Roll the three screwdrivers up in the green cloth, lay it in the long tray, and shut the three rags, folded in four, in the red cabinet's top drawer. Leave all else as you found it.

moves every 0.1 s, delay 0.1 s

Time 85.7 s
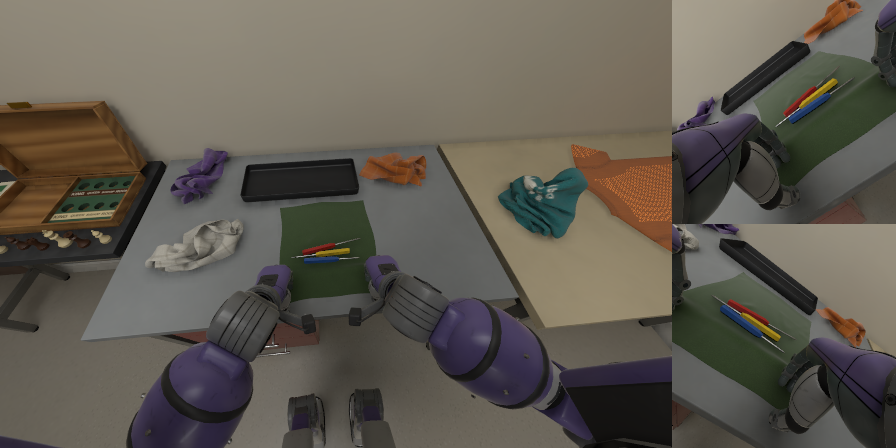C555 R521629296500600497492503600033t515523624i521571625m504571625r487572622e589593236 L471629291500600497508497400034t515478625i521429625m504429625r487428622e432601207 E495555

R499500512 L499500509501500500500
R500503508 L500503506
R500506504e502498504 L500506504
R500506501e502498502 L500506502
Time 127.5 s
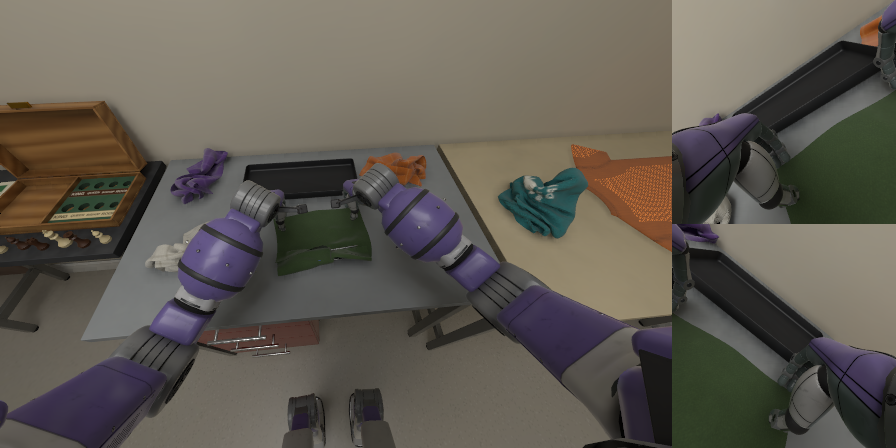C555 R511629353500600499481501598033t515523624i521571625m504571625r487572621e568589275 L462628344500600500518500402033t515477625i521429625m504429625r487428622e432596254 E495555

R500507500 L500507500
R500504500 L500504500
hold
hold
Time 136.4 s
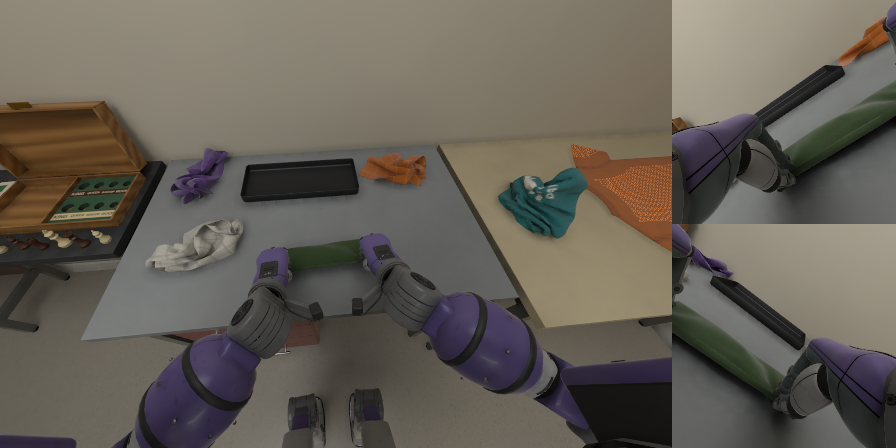C555 R518627313495596526482473595000t515539625i520550625m502546625r487547622e590592238 L469627305496596526518527405000t515460625i522448626m503453625r487453621e424599214 E495555

R501503497494500499500 L500503499495500499500e498500508
R501502498495500499500 L500503499495500499500
R500502499497500499500 L499503500
L499501500498500500500
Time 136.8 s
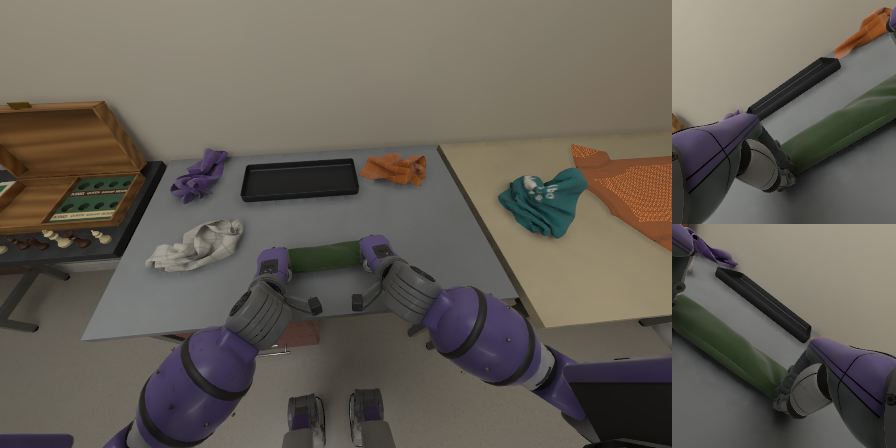C555 R518629312496598518482481597000t515539625i521550625m502546625r487547622e590592240 L469629305497598519518519404000t515460625i522448626m503453625r487453621e424600217 E495555

hold
L500500500
hold
hold
hold
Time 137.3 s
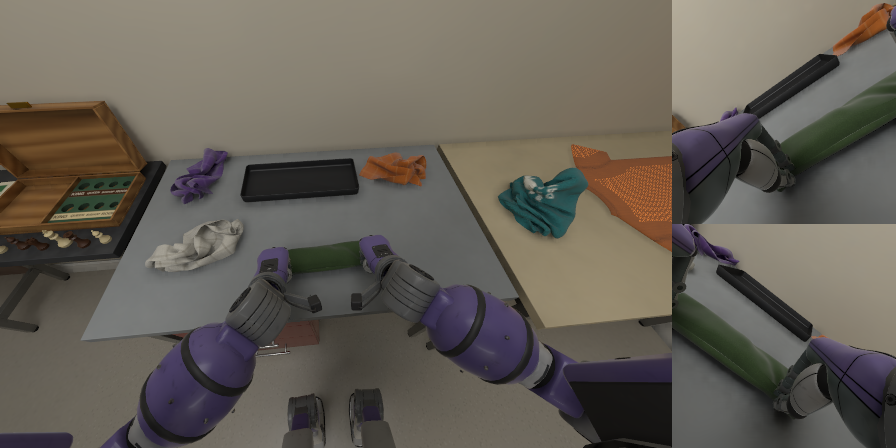C555 R518629311497598517482482597000t515539625i521550626m502546625r487547622e589592240 L469629305497598517518517403000t515460625i522448626m503453625r487453621e424600217 E495555

R501500500498500500500 L500500500499500500500
R501501500497500499500t503525489i499486494m502496497r500502500 L500501500497500499500t503474488i498516493m502504496r500498500
R501501499496500499500t501509495i500499498m501505499r500510501 L500501499495500499500t501490495i499503498m501495499r500492500
R500501498494500499500t500494499i500506499m500514501r500513500 L500501498494500499500t500506499i499491500m500486500r500489500
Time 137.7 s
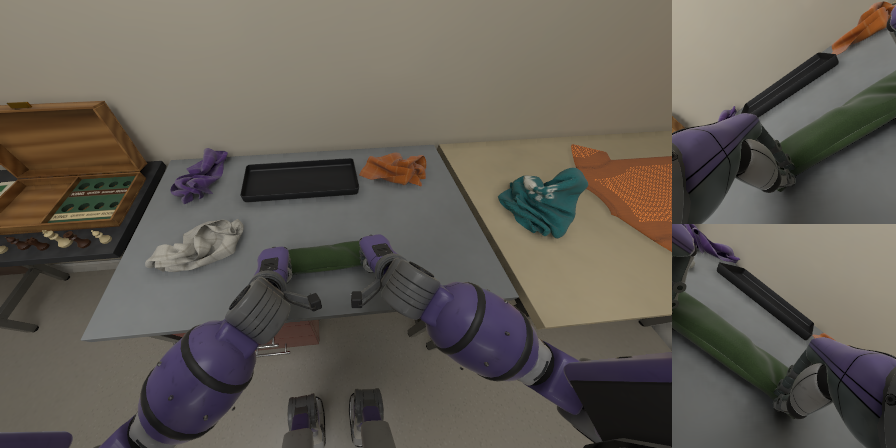C555 R518629311498599514482485597000t515539625i521551626m503548625r487548622e589592241 L469629304498599514518514403000t516460625i523448626m503452625r487452621e424600218 E495555

R500500497494500499500t500489500i500513500m500515501 L500500497494500499500t499511500i499492499m500488500r500486501
R501501496494500499500t500487501i500514500m501513501r500507499 L501500497494500499500t499514501i499488499m501487501r500489500
R501501495495499499500t500493501i500509500m501506500r500506500 L502501496495500499500t500507500i500493499m501494500r500494500
R501501495496500499500t500498500i500502500 L502501494496500499500i500497500m500497500
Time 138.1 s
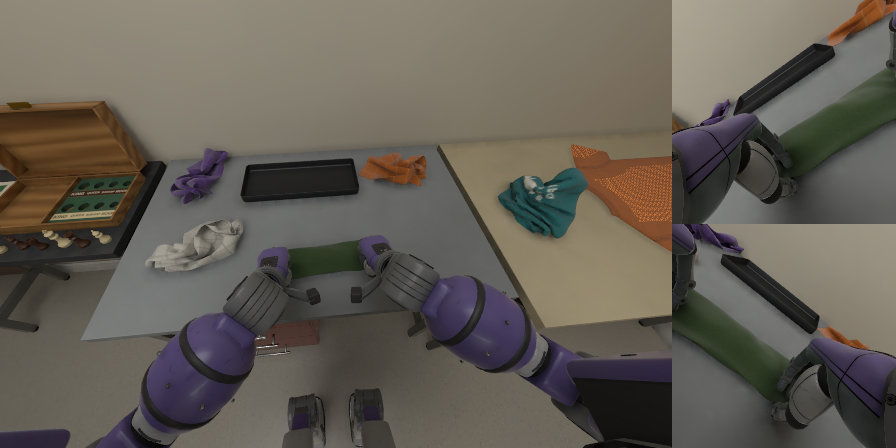C555 R519630309499600506482494598020t515529624i521565625m504564626r487561621e589592243 L469630303499600506518506402019t515471625i521437625m504437625r487436622e425600220 E495555

R501500494496500499500t500501500i500499500 L501500493497500499500
R501500492496500499500 L501500492497500499500
R502500490497500499500 L501501490497500500500
R502501488497500500500 L502501489497500500500
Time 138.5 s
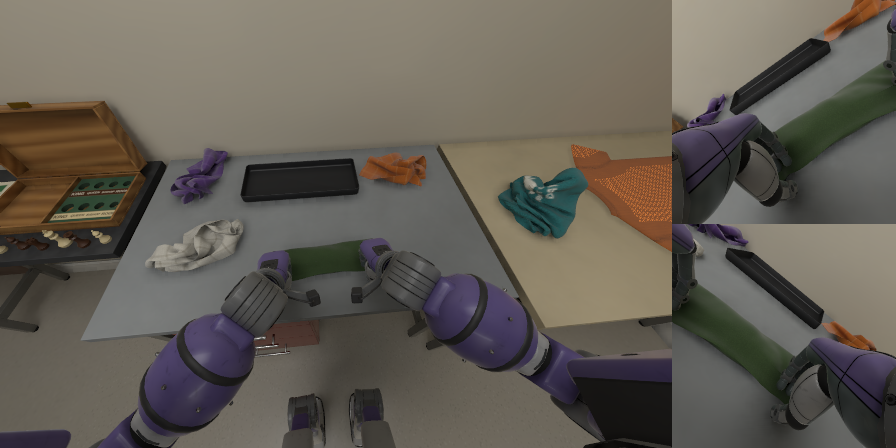C555 R520630306501600500481500598021t515529624i521565625m504565625r487565622e589592244 L470630300500600501518501402020t515471624i521436625m504436625r487435622e425601220 E495555

R502501487497500500500 L503500488497500499500
R502500487497500499500 L503500487497500499500
R502500489497500499500 L502500489497500500500
R502500492 L501500492498500500500
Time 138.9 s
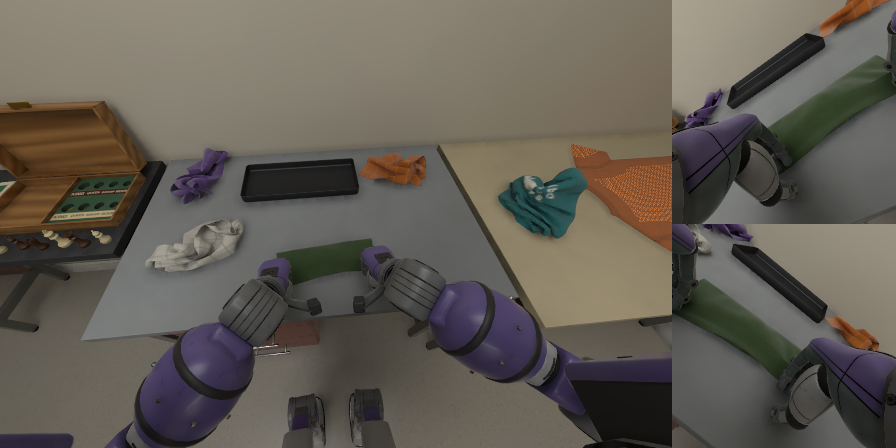C555 R520630301501600496481504598021t515529624i521565625m504565625r487565622e590592242 L471630294501600497518497402020t515471624i521436625m504436625r487435622e426600217 E495555

R501500496499500500500 L501500495
hold
hold
hold
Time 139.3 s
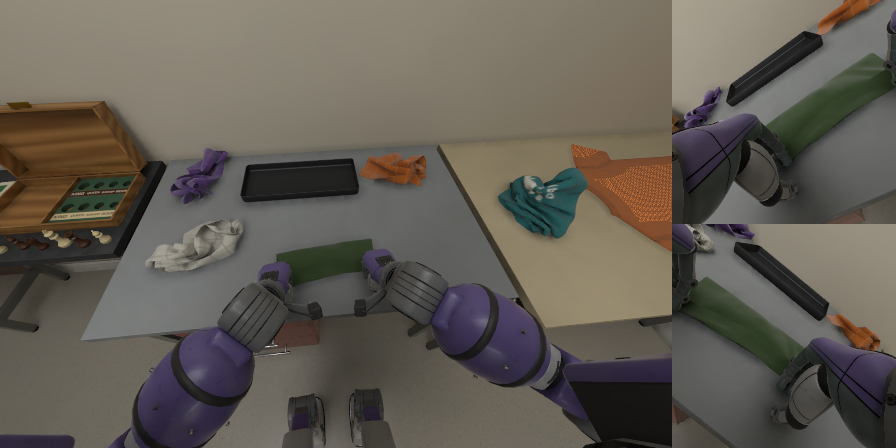C555 R521630299501600495481505598021t515529624i521565625m504565625r487565622e590592241 L471630292501600496518495402020t515471624i521436625m504436625r487435622e426600216 E495555

hold
R499496501499500501500 L500496501499500499500
R498491502 L501492502499500498500
R496490504498500502500e500498509 L502491504499500497500
R495493506497500503500e498499510 L503493505499500496500
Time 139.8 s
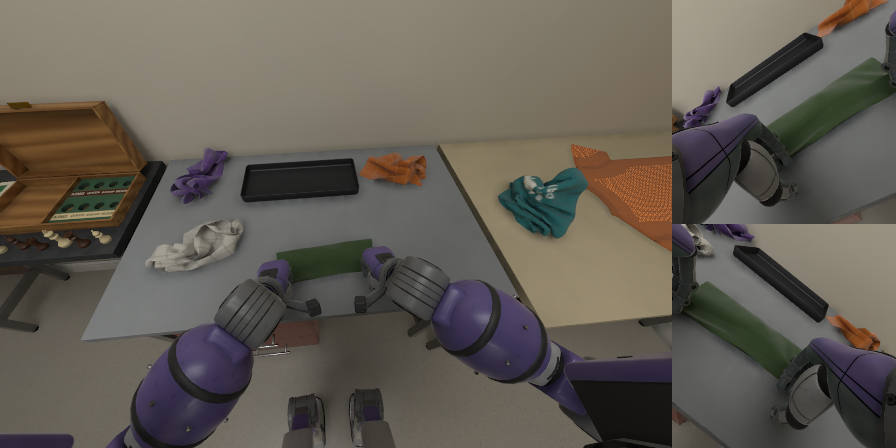C555 R520628300500600494481506598021t515529624i521565625m504565625r487565622e590592242 L471628293503600495518494402020t515471624i521436625m504436625r487435622e426601217 E495555

R493497509497501504500e494502510 L505495508499500496500
R490499511497501504500 L508498509498500496500
R488499514497500504500 L509500511498499496500
R489500514497500503500 L507500511499499496500
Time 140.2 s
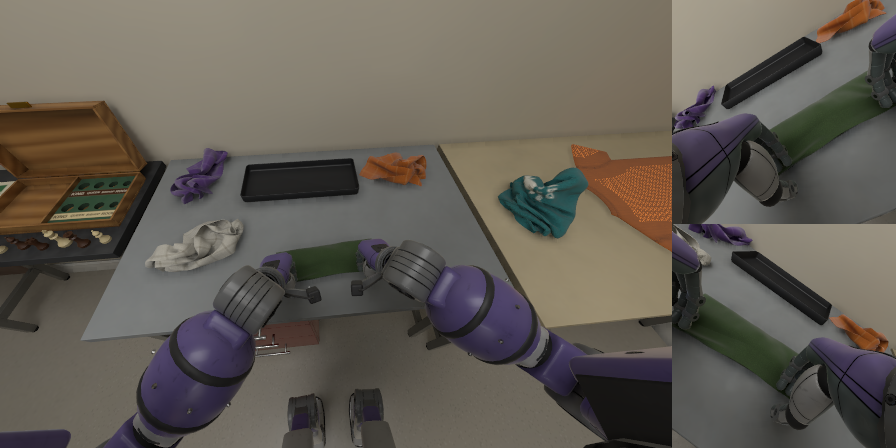C555 R516626304494599489482509598021t515529624i521565625m504565625r487565622e588592246 L474626296509599492518491402020t515471624i521436625m504436625r487435622e428601220 E495555

R493501510497500503500 L505500508499500496500
R496501505 L503501504499500497500
R499502503499500501500 L501502502499500498500
R500504501 L500504501
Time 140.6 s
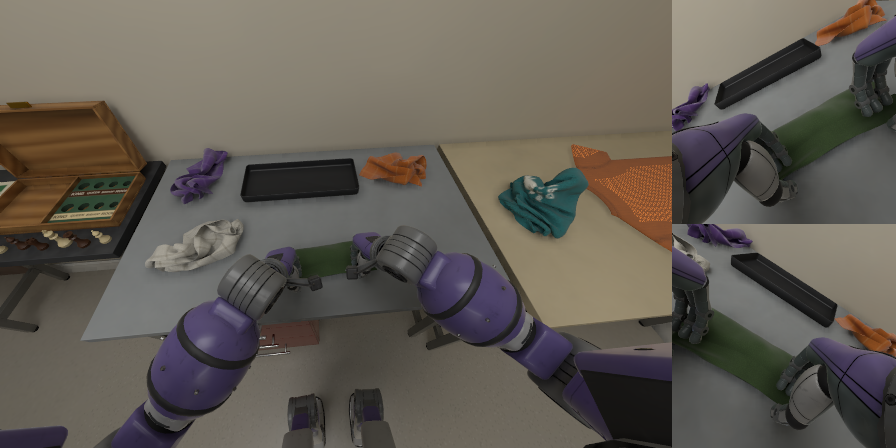C555 R513627307491599486481512597021t515529624i521565625m504565625r487565622e584593250 L476626299514599491518488402020t515471624i521436625m504436625r487435622e430602223 E495555

R500506500 L500506501
R500507500 L500508500e496498498
R500506500 L500507500
R500505500 L500505500
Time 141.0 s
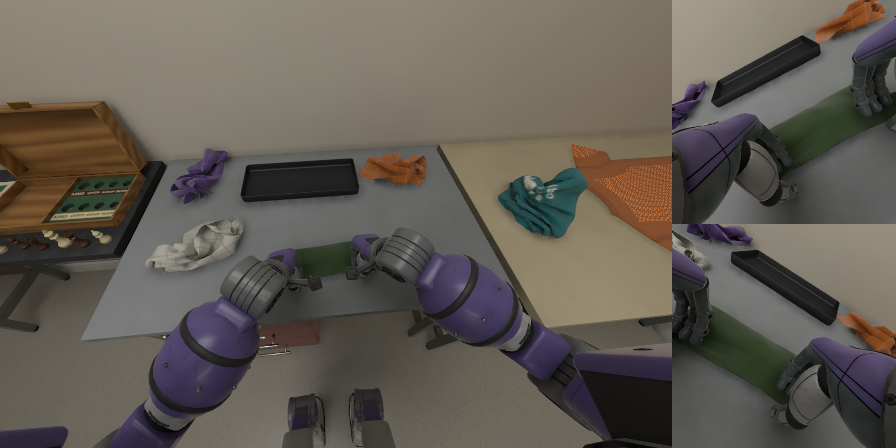C555 R513629308491599485481513597021t515529624i521565625m504565625r487565622e584594249 L476629299514598490518488402020t515471624i521436625m504436625r487435622e430602223 E495555

R500504500 L500503499
hold
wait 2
R500501498m500500501 L500500499
R501501495 L501500497m500500501
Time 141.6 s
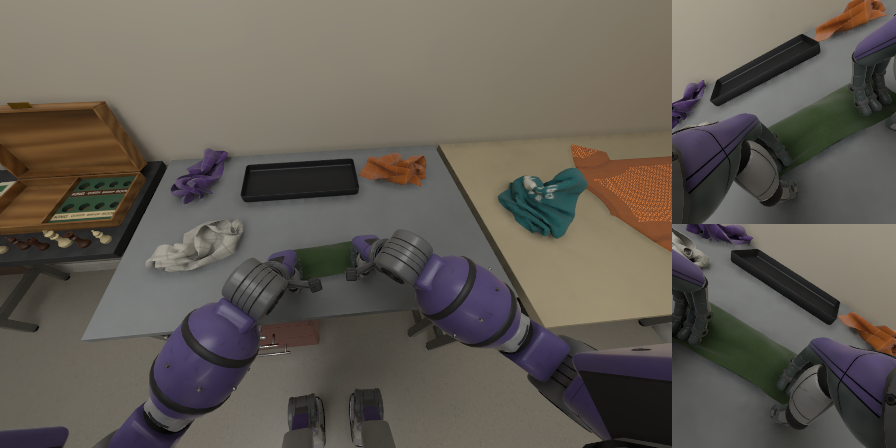C555 R513630308491599486481512597020t515529624i521565625m504564625r487565622e584594249 L476630299514598490518488402020t515471624i521436625m504436625r487435622e429602222 E495555

R501501493 L501500494
R501501492 L501500493
R501501492m500501500 L501501492
R502501492 L502501492
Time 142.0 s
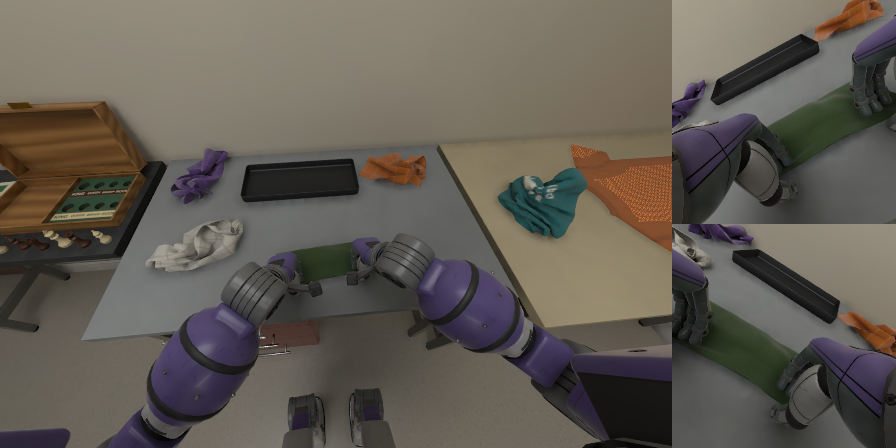C555 R514630305491599486481512597020t515529624i521565625m504563625r487565622e585594247 L477630297514598490518488402020t515471624i521436625m504436625r487435622e429602221 E495555

R502501492m500502500 L502501493
R502501492m500502501 L501501493
R501501493 L501501493m501499500
R501501493 L501501492
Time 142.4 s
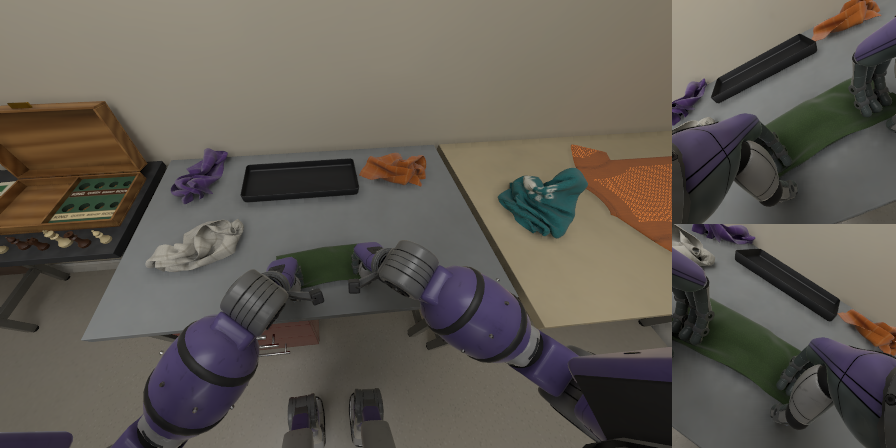C555 R514630302491599486481512597020t515529624i521565625m504565625r487565622e586594245 L477630294514598490518488402020t515471624i521436625m504436625r487435622e429602218 E495555

R501501493 L501501494
R501501495m500500501 L501500496
L501500498
Lm499500500
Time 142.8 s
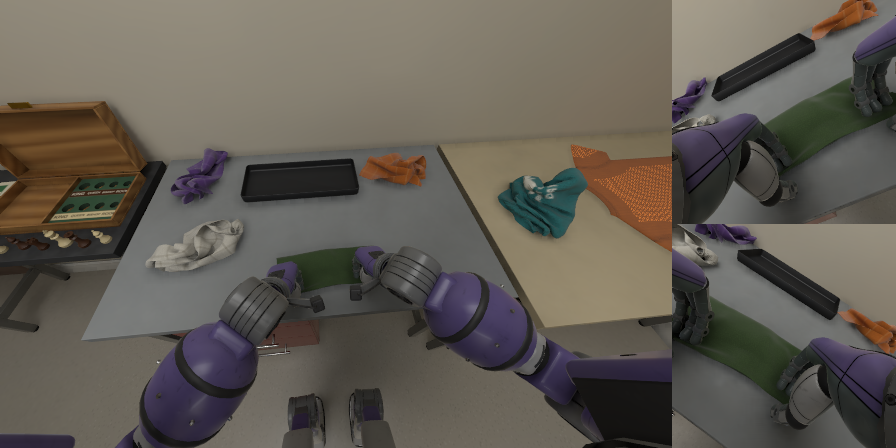C555 R515630300491599486481512597021t515529624i521565625m504565625r487565622e587593243 L478630292514598490518488402020t515471624i521436625m505435625r487435622e429601216 E495555

hold
hold
R501497499 L500496500t500506500i500493500m500492500r500493500
R501492500 L500491500t500512500i500488500m500485500r500490500
R502487502 L500486501t500516500i500484500m500484500r500484500
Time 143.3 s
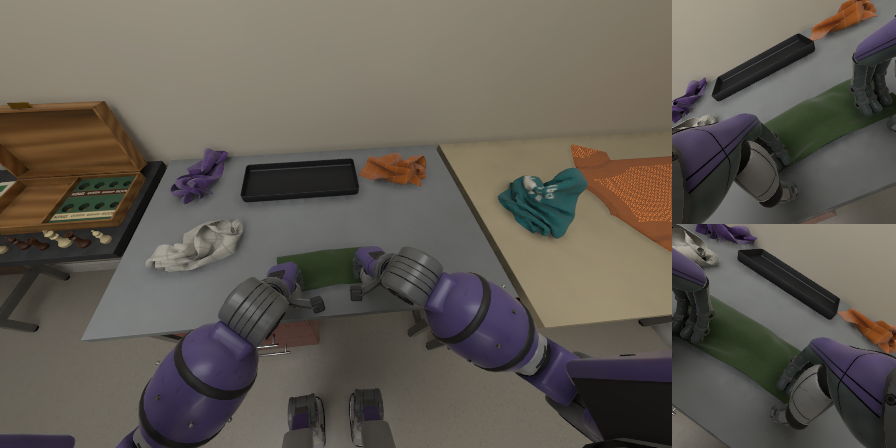C555 R515629299491599485481513597021t515529624i521565625m504565626r487565622e587593243 L478629291514598490518488402028t515474624i521432625m504431625r487431622e429601216 E495555

R504485503m500500499 L500485502t500517500i500483500m500484500r500484500
R507486504501500500500 L500487504501500500500t500515500i500486500m500488500r500486500
R509488505503500499500 L501489505502500501500r500491500
R512490506504500499500 L504491508r500495500
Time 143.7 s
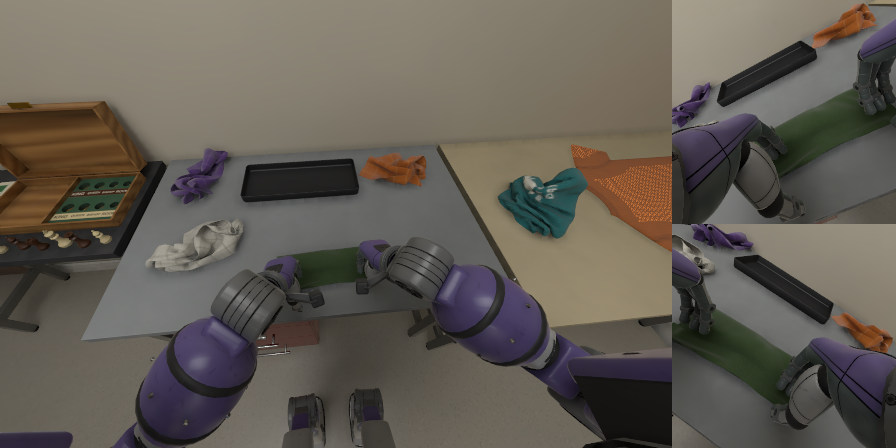C555 R517623301491599487481511598021t515529624i521565625m504565625r487565622e589592245 L478624292514599491518489402067t515494624i521412625m504411625r487412622e430602218 E495555

R516490508504500499500 L506492510502501501500
R520491510504500499500 L508494512502501501500
R522492511504500498500e520485501 L509495513502501501500
R523493511504500498500 L509495514502500501500
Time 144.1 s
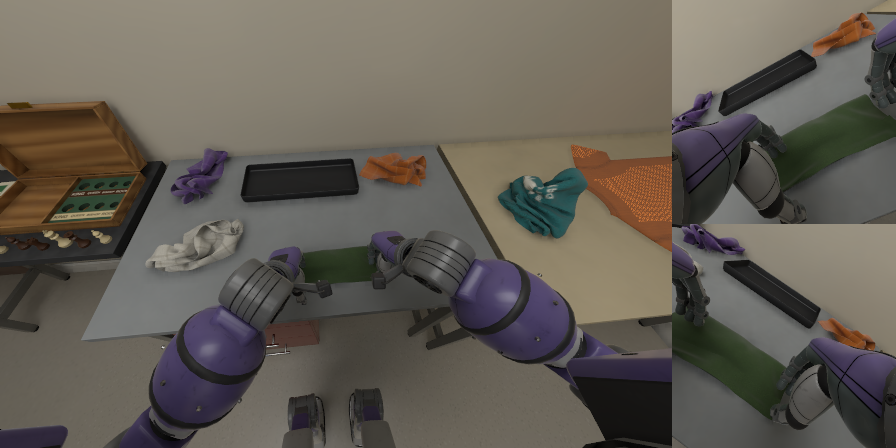C555 R524619305493599493481506598021t515529624i521565625m504565625r487565622e594589245 L480620297513599494517492402072t515497624i521410625m504410625r487409622e433603223 E495555

R523493512504500499500 L509496515502500501500
R522494510504500499500 L509498514502501501500
R521494510504500499500 L508499513502501500500
R520493510504500499500 L507500513502500500500e503500512
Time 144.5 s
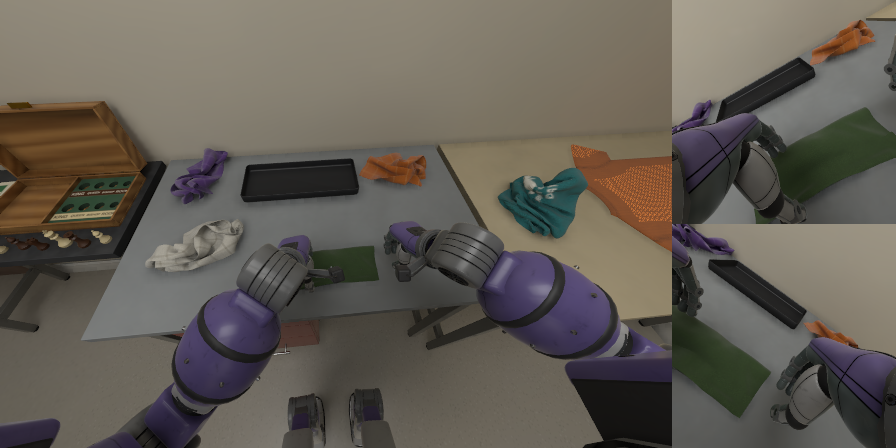C555 R534617310495600499481500598021t515529624i521565625m504565625r487565622e602582244 L484619303511599497516495401072t515497624i521410625m504410625r487409622e437604229 E495555

R520494510503500498500 L507500513502500500500
R520494510503500498500 L508500514502501500500
R520494510503500499500 L508501514502501500500e500498514
R520494510504500499500 L507502514502501501500e494496518
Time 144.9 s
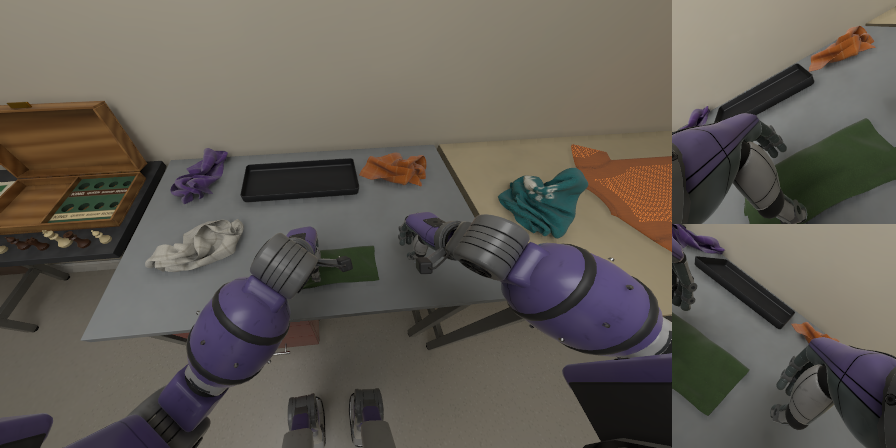C555 R543614314497600503481496598021t515529624i521565625m504565625r487565622e608575243 L488619309511599499515497401072t515497624i521410625m504410625r487409622e439603234 E495555

R519495510503500499500 L506502514502500501500e496496515
R515496509502500499500 L505502511
R511497506502501499500 L504502508501501499500
R506499503 L502502504
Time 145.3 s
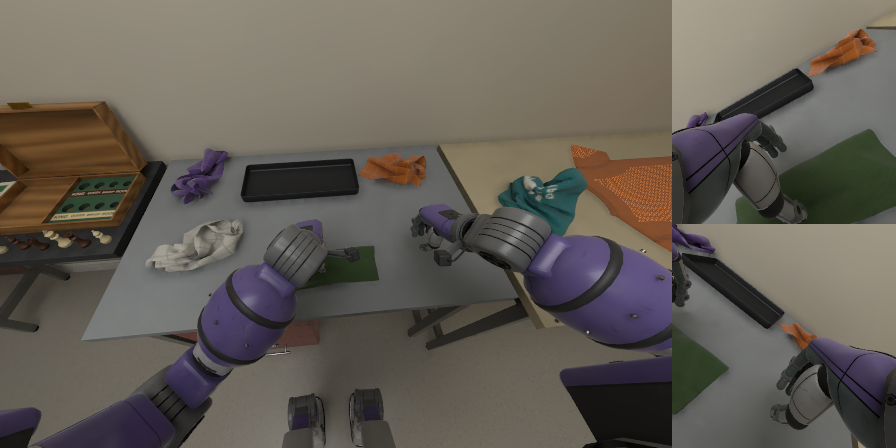C555 R550612318498600507481492598021t515529624i521565625m504565625r487565622e613568242 L490620314510599501515500401072t515497624i521410625m504410625r487409622e439602241 E495555

R502499501501500500500 L500500502
hold
hold
hold
L500503500t500493500i500505500m500505500r500505500
